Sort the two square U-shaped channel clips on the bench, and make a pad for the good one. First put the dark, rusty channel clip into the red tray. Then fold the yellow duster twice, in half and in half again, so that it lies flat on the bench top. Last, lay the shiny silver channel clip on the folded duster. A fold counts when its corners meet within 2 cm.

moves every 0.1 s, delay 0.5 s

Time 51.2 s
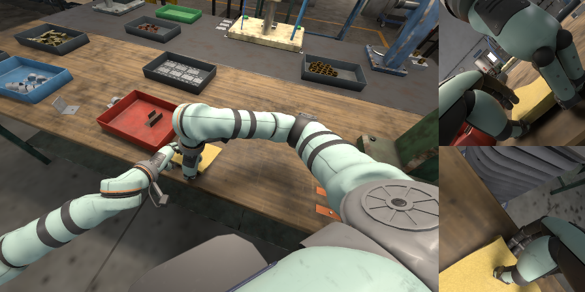C554 R487620317505586550470549418027t512519605i517559606m503559605e558585325 L472620323523586545471550418027t513481604i517441605m504441605e395599241

hold
R500489493e496496502 L499494497
R500480488500501500500e495489506 L498489494
R504480490498507502500e503488505 L497485492
R508484495497513504500e512493502 L495484492
R511489500496516505500e518498498 L490483497499498498500
R512494503496517505500e521502496 L485482503498495496500
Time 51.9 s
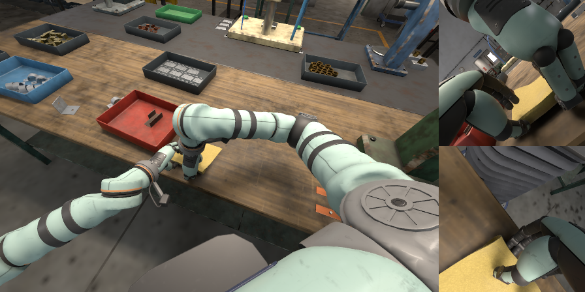C554 R487620317505586550470549418027t512519605i517559606m503559605e558585326 L472620323523586545471550418027t513481604i517441605m504441605e394598241

R512497504496518505500e522503494 L481484508498493496500
R512498504496518505500e522504493 L479487511498492495500
R511497504496517505500e521504493 L478489513497492495500
R510498504496517505500t500499500i500501500m500501500e519504492 L479490513497492495500
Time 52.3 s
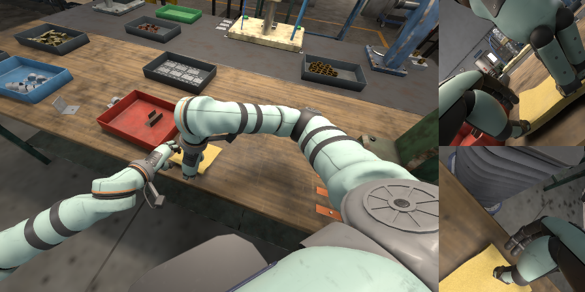C554 R489612314508588547457545422027t512519605i517559606m503559605e563581327 L470614321523586545472550418027t513481604i517441605m504441605e391595240

R509498505496517505500e518504492 L479491513497491495500
R508498505496517505500m500502500e517504491 L478492513498491495500i500499500
R506499505496517505500i500501500e515505491 L479494513498491495500
R506499506496517505500t500499500e514505491 L479494513497491495500
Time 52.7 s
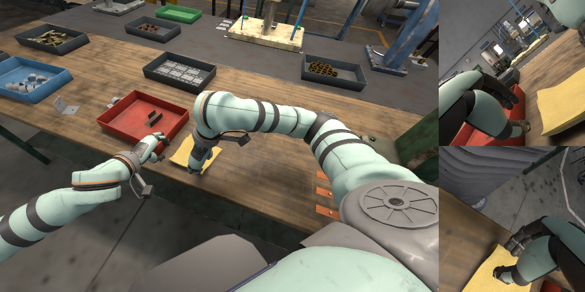C554 R494611316512592538434536434027t512519605i517559606m503559605e572583324 L461608325525586544484549414027t513481604i517441605m504441605e388591240

R505500506496517505500t500498500i500502500m501501500 L479495513497492495500
R505500506497517505500 L479495514497492494500t500501500
R504500506497517505500t501498500i500502500m500502500 L479496513497491494500
R503501506496517505500 L479496513498491495500
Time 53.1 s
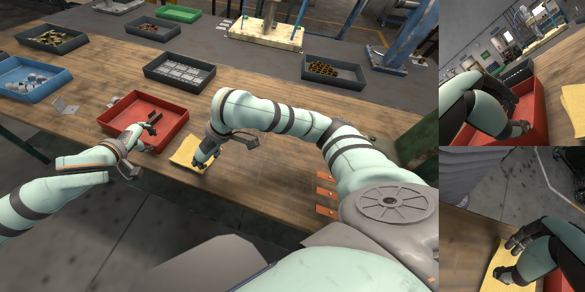C554 R498611318514595528417527452029t512519605i517560606m503560605e580584320 L451605331526586544499545411027t513481604i517441605m504441605e387589240

R503501506496517505500t500497500i500502500m500503500 L479497513498491496500
R503500507497517506500t500498500m500501500 L479496513497491495500m500499500
R502501507497518506500t500497500i500503500m500503500e507509490 L479496513497492495500
R502501506496518505500i500501500m500501500e505510490 L479496513497492495500i500499500
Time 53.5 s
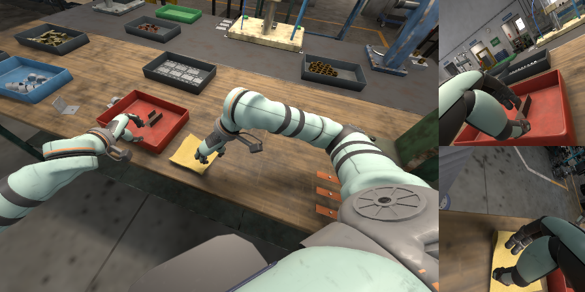C554 R500612320513597519405517474032t512517605i517562606m504562605e586586316 L442603337529586543515540410028t513481604i517440605m504441605e386587241

R502501506496517505500t500497500i500503500m500503500 L479496513497491495500
R502501507497516505500t500498500i500501500m500501500 L480496513498491495500
R501501506497516505500t500497500i500503500m500503500 L483497511498493496500
R501501505497514504500 L486497509498494497500
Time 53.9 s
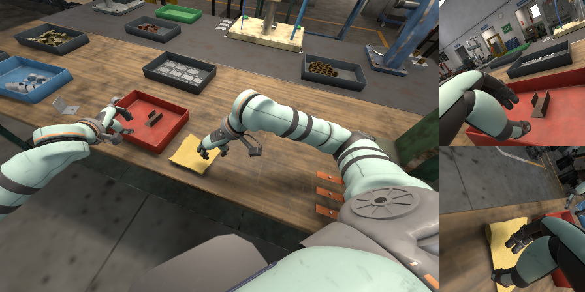C554 R501613324508599510400508499037t513515605i518564606m503564605e590588312 L432602344530585543529534411028t513481604i517440605m504440605e386586243

R501500502498508502500 L491497504
R500499500 L497498500500499499500
L500498499
hold
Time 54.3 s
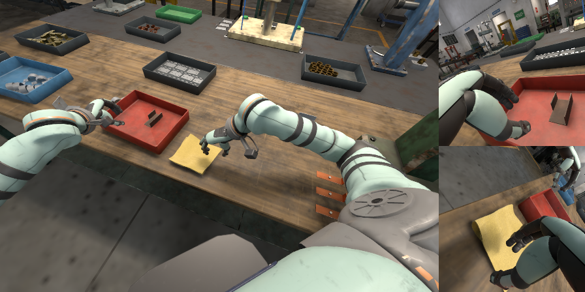C554 R502614327502600503403502525042t512512605i518566606m503567605e592591308 L423601350531585543543528414029t513481604i517439605m504440605e387584245

R502498499501500501500
R510498501502502503500
R519499504503505506500
R527500507505506510500e527509464
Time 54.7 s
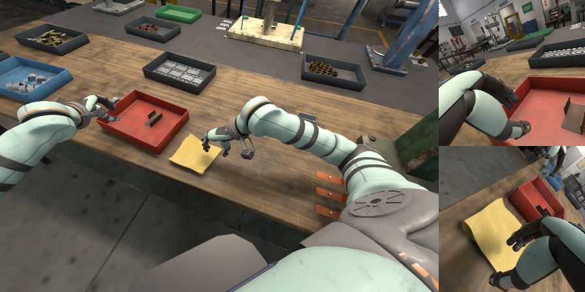C554 R502614328500600500406500535046t512510605i518568606m503568605e593592308 L420601352532585543547525415029t513481604i517439605m504440605e387584246

R533501509506507512500t500502500i500498500m500498500e529511455
R535502510507508512500t500505499e527510451 Le499497501
R535503511507508511500t500502500m500498500e522509450
R535504512507508511500t500502500i500498500
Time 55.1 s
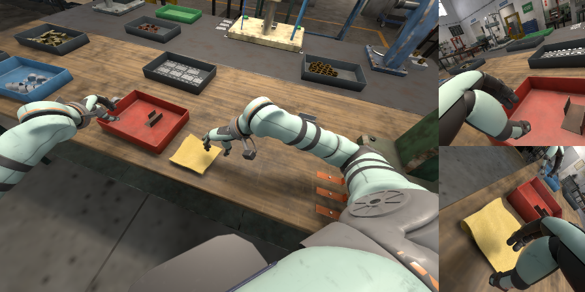C554 R505614329496600502407496537046t512510605i518568606m503569605e598592303 L420601352532585543547525415029t513481604i517439605m504440605e387584246

R534506512506508511500t500505499i500495499m500498499
R529506510505507509500t500501500i500499500m500499500
R522504508504506506500t500504500i500497500m500498500
R511502504503503503500t500500501i500499500
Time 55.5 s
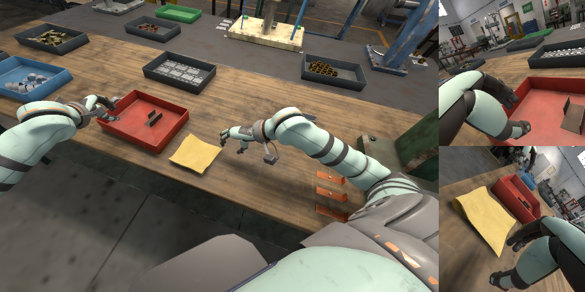C554 R518615334479597512414476545041t513513604i518567606m503567605e610596282 L420601352532585543547525415029t513481604i517439605m504440605e386583246

R503500501501501501500t500503500i500497500
Rt500499500i501500500m500499500
Ri500501500m500499500
R499498498
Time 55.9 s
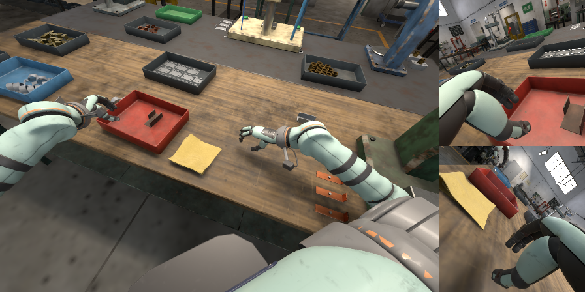C554 R531618339467592522424460552037t513515604i518564605m503565605e614598266 L420601352532585543547525415029t513481604i517439605m504440605e386583247

hold
R494496500499500499500
R484493502497500496500
R472489504495501493500e486503539
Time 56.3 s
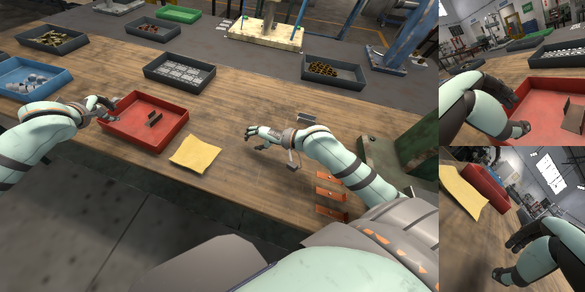C554 R533618340465591524426458553034t513516605i518563605m503564605e614598265 L420601352532585543547525415029t513481604i517439605m504440605e387583246

R500499499500500500500
hold
hold
R500498499
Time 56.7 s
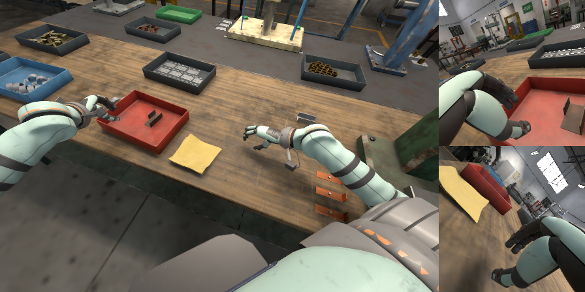C554 R531618341467591523426459553035t513516605i518563605m503563605e614599267 L420601352532585543547525415029t513481604i517439605m504440605e387583247

hold
R499498499500499500500
R498498500500495500500
R495498501499491501500i500499500m500499500
R490498504497489502500
R484498506496488501500
R479496508495491498500
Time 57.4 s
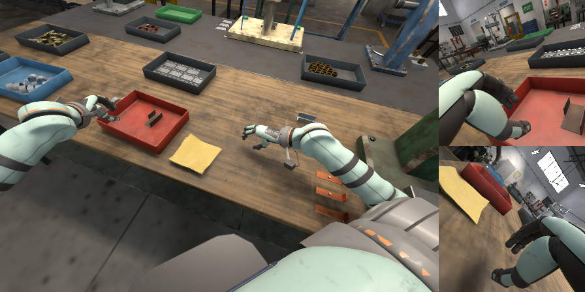C554 R531618341466591523426459553035t513516605i518563605m503563605e614598268 L420601352532585543547525415029t513481604i517439605m504440605e387583246

R474494510495494493500
R467493512495497488500
R461492514496500486500e469489555
R460491514496503484500e461492553
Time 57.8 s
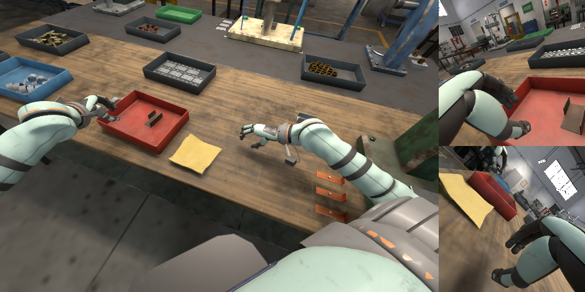C554 R528618342462591515419460544034t513516605i517563605m503563605e614595277 L420601352532585543547525415029t513481604i517439605m504440605e386583247

R460491511496505484500t500501500i500499500
R459493506496508485500
R458494502496510487500
R457495498495511488500t500505499i500497499m500498499
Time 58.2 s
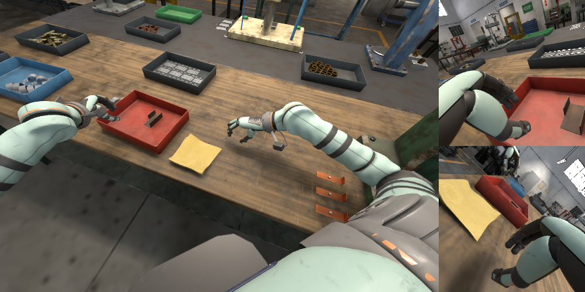C554 R515616347474596505412474540034t513516605i517562605m503562605e605590298 L420601352531585543547525415029t513481604i517439605m504440605e386583246

R459496496495512489500t500502500i500499500m500498500
R464496495495511492500t500503500i500498500m500499500
R473497495496508494500t500505499i500496500m500499500
R486498496498504497500t500499500i500501500
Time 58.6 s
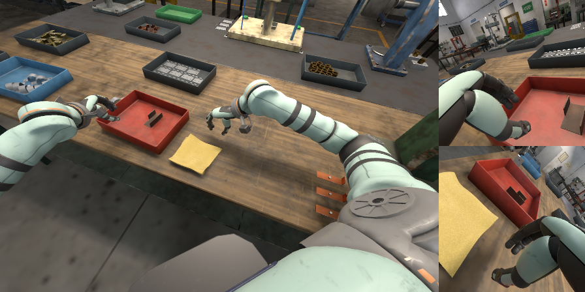C554 R498614351498600499413498549033t513516605i517562605m503562605e585586317 L420601352532585543547525415029t513481604i517439605m504440605e387583246

hold
hold
Ri500501500
R500500499t500498500i500501500m500501500
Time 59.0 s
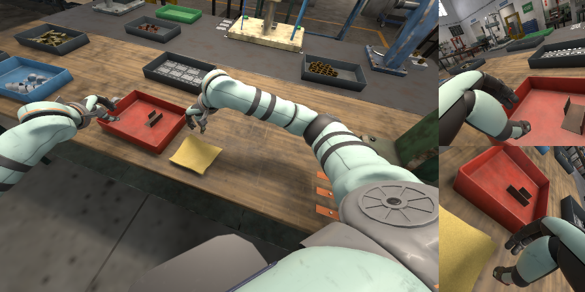C554 R482613349512599490423515562028t513520604i517559605m504561605e565582326 L421601352532585543547525415029t513481604i517439605m504440605e387583246

R500507500t500499500
R501514501t500498500i500501500m500502500
R502516501
R502515501
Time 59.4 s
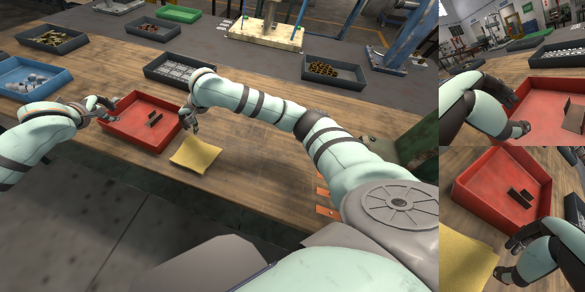C554 R480613349514598489425517563029t513519604i517561605m504560605e563582326 L420601352532585543547525415029t513481604i517439605m504440605e387583246

R501508500
hold
hold
Rt500501500
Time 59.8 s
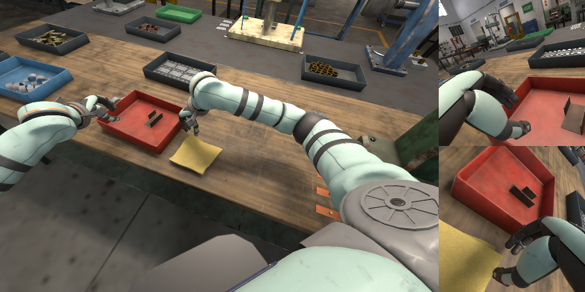C554 R480618350513599489424517563032t512517604i517562605m504562605e564585325 L421601352532585543547525415029t513481604i517439605m504440605e387583246

Rt500505500i500495500m500496500
hold
Rt500504500i500495500m500496500
Rt500504500i500495500m500496500
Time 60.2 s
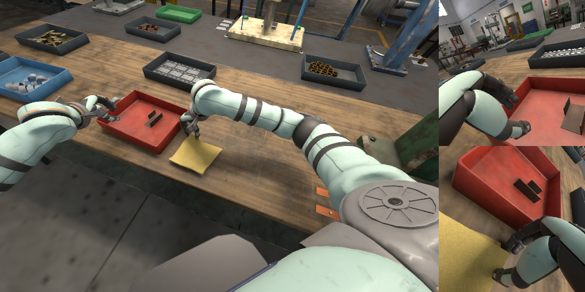C554 R480621350513599489424517563033t512516604i518562605m503562605e564586324 L421601352532585543547525415029t513481604i517439605m504440605e387583246

Ri500495500m500496500
Rt500504500i500495500m500496500
Ri500495500m500496500
Rt500504500i500495500m500496500
Rt500504500i500495500m500496500
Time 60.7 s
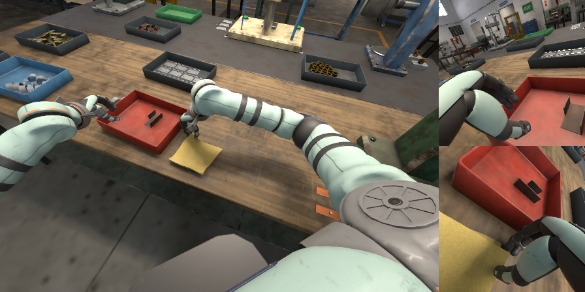C554 R480621350513599489424517563023t513521604i517557605m504558605e564586324 L421601352532585543547525415029t513481604i517439605m504440605e387583246

Rt500504500i500495500m500496500
Rt500504500i500494500m500496500
Rt500504500i500494499m500496500
Rt500504500i500493498m500496500
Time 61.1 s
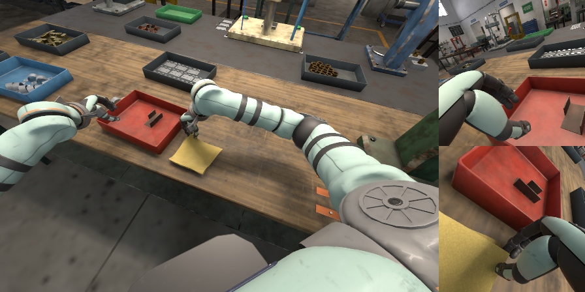C554 R480621350513599489424517563014t513525604i517550605m504553605e564586324 L421601352532585543547525415029t513481604i517439605m504440605e387583246

Rt500505500m500496500
Rt500506500m500496500
Rt500507499m500495500
Rt500505499i500499499m500495500
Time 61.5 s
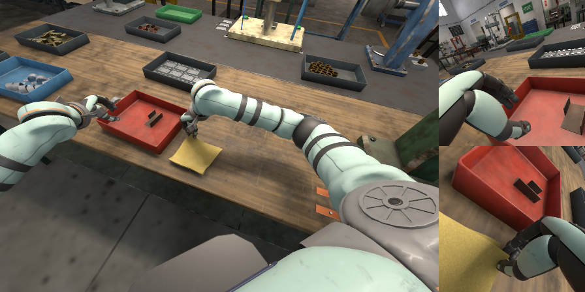C554 R480621350513599489424517563004t513530604i518545606m504548605e564586324 L421601352532585543547525415029t513481604i517439605m504440605e387583246

Rt500502499i500499500m500495500
Rt501508498i499496499m500500499
Rt501511497i499493498m500500499
hold
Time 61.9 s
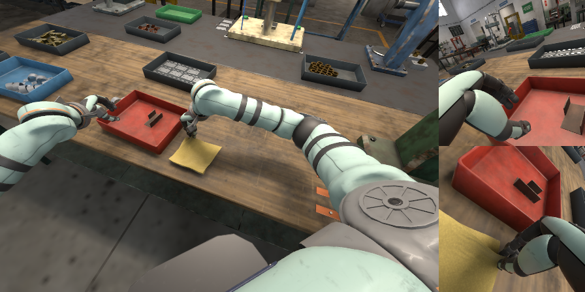C554 R480621350513599489424517563000t512531606i518543606m504543605e564586324 L421601352532585543547525415029t513481604i517439605m504440605e387583246

Rt501511496
Ri499493497m500499499
hold
Rt501511497
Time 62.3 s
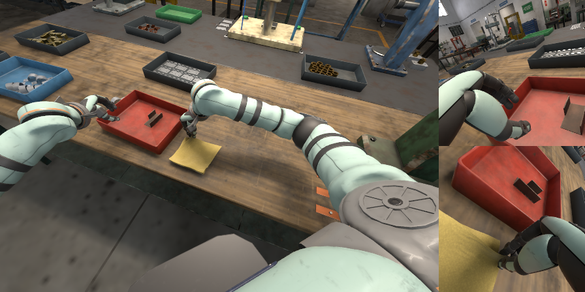C554 R480621350513599489424517563000t512533605i518544606m503540605e564586324 L421601352532585543547525415029t513481604i517439605m504440605e387583246

hold
R499493500
R497486500
R494488499
R490494498e488501501
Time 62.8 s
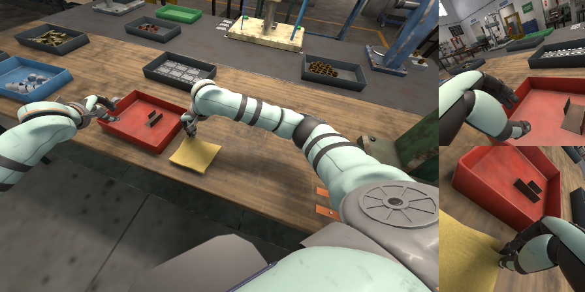C554 R480621350513599489424517563000t512534605i518544606m503540604e564586324 L421601352532585543547525415029t513481604i517439605m504440605e387583246

R491501497e489506499
R495507497
R499506498
hold
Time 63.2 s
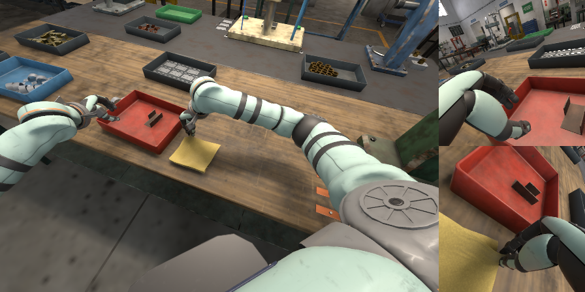C554 R479618350513599489424517563000t512535605i518545606m503541605e562584325 L421601352532585543547525415029t513481604i517439605m504440605e387583246

R500499499
R500499499
hold
R500498496
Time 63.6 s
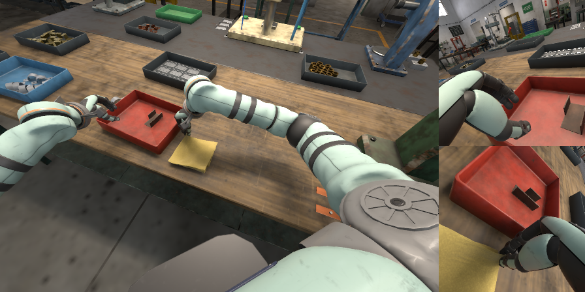C554 R476620349514598489424517563000t512535605i518545606m503541605e560586325 L421601352532585543547525415029t513481604i517439605m504440605e387583246

R498496493
R497497491
R498499491
R499499494
hold
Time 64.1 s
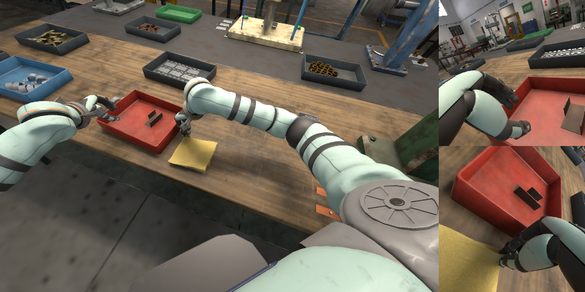C554 R476620349513599489424517563000t512535605i518545606m503541605e560586325 L421601352532585543547525415029t513481604i517439605m504440605e387583246

hold
R502499499
Rt501505498i499495498m500501500
Rt501496499i499503500m500509501
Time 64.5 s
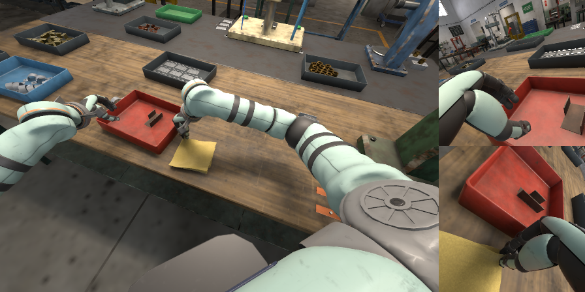C554 R475620346513599489424517563000t512535605i518545606m503541605e559586325 L421601352532585543547525415029t513481604i517439605m504440605e387583246

R501498499t501488499i499510499m500513501
Rt501487500i500512499m500512500
Rm500508500
Ri500504500
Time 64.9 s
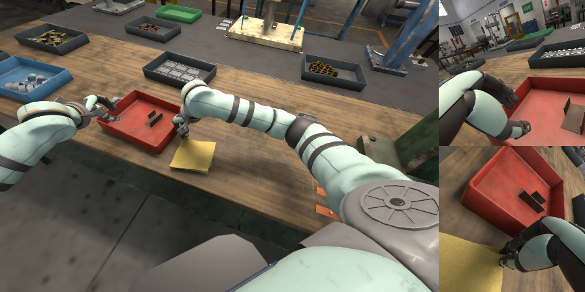C554 R475620346513599489424517563000t512535605i518545606m503541605e560586325 L421601352532585543547525415029t513481604i517439605m504440605e387583246

Rm500502500
R503497502m500501500
R506494507
R509490505500498501500t500498500i500502500m500503500
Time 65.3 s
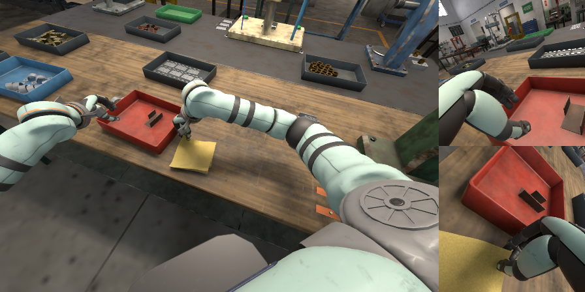C554 R475620346513599489424517563017t513524604i518555605m503553605e560586325 L421601352532585543547525415029t513481604i517439605m504440605e387583246

R509488498501495502500
R509488493502493503500t500496500i500504500m500504500
R508488490502492503500
R508489489502493503500t500496500i500504500m500504500
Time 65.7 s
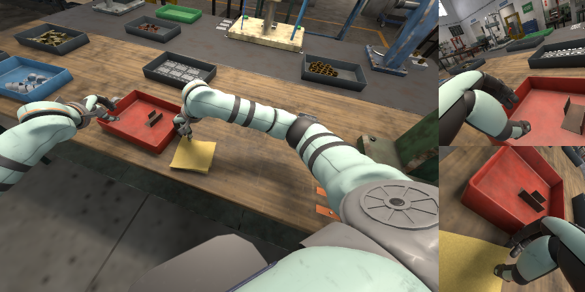C554 R476619347513599489424517563022t513522605i518557605m503556605e561586325 L421601352532585543547525415029t513481604i517439605m504440605e387583246

R507489489502493503500t500497500i500503500
R505492491502494502500
R503496495
Rt500499500
